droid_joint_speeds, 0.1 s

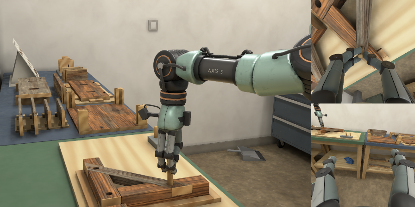R joints -16 49 64 -33 74 141, 405 -417 997, 58 80 -16, 81 -56 14, 126, tips 0 -75 146, 12 74 147, -12 74 147. L joints -11 49 105 46 -90 109, 370 450 955, -1 4 -100, 12 -99 -4, 1, tips 0 7 146, 12 -10 147, -12 -12 147. Torso joints 877. Base. Camera -32 1158 1304, 52 -82 -24, -84 -54 1

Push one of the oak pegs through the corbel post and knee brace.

[-0.01, 0.01, 0.01, 0.01, 0.00, -0.01, 0.00, 0.000, 0.000, 0.000, 0.000, 0.000, 0.000, 0.000, 0.000, 0.000, 0.00, -0.07, -0.04, -0.07, 0.02, -0.04, 1.00, 0.000, 0.000, 0.000, 0.000, 0.000, 0.000, 0.000, 0.000, 0.000, 0.000, 0.000, 0.000, 0.00]
